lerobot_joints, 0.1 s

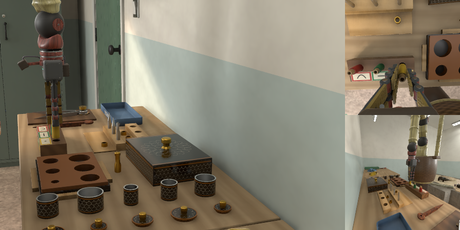R joints -36 15 51 107 0 7 31, 333 222 108, 0 0 -100, 8 -100 0, 19. Torso joints 408. Camera 345 -1112 449, 25 94 -25, 97 -25 1
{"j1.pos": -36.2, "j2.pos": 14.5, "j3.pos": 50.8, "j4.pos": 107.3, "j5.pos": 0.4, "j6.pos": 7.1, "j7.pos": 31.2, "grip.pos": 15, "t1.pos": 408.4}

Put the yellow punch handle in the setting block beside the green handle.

{"j1.pos": -35.8, "j2.pos": 15.2, "j3.pos": 51.7, "j4.pos": 106.5, "j5.pos": 4.2, "j6.pos": 6.3, "j7.pos": 27.0, "grip.pos": 0, "t1.pos": 408.4}
